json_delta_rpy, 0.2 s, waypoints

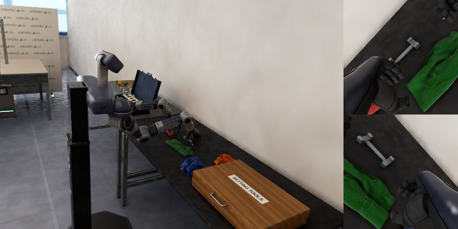R 630 -84 938, -8 -1 -100, 95 29 -8, 40, tips 15 19 124, 21 74 125, 4 75 125, -13 75 122, -28 77 110. L 593 122 941, -9 -1 -100, -99 12 8, 40, tips 15 -19 124, 21 -74 125, 4 -74 125, -13 -75 122, -27 -76 109. Base. Camera -312 -1577 1799, 43 83 -35, 90 -43 8

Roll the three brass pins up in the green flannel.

{"right": {"position": {"x": 3.7, "y": -0.7, "z": -0.7}, "rotation": {"roll": -0.1, "pitch": 0.0, "yaw": -0.1}, "thumb": {"thumb_x": 0.1, "thumb_y": -0.3, "thumb_z": 0.0}, "index": {"index_x": -0.1, "index_y": 0.1, "index_z": 0.7}, "ring": {"ring_x": 0.0, "ring_y": -0.5, "ring_z": 0.0}, "little": {"little_x": 0.1, "little_y": 0.5, "little_z": -0.1}}, "left": {"position": {"x": 5.2, "y": -2.4, "z": -2.8}, "rotation": {"roll": 0.0, "pitch": -0.7, "yaw": 0.1}, "thumb": {"thumb_x": 0.1, "thumb_y": 0.2, "thumb_z": 0.0}, "index": {"index_x": 0.0, "index_y": -0.1, "index_z": 0.0}, "middle": {"middle_x": 0.0, "middle_y": -0.1, "middle_z": 0.0}, "ring": {"ring_x": 0.0, "ring_y": -0.1, "ring_z": 0.0}, "little": {"little_x": 0.1, "little_y": -0.2, "little_z": 0.0}}, "base": {"forward": 0.1, "left": -0.3, "turn_left": 0.0}}
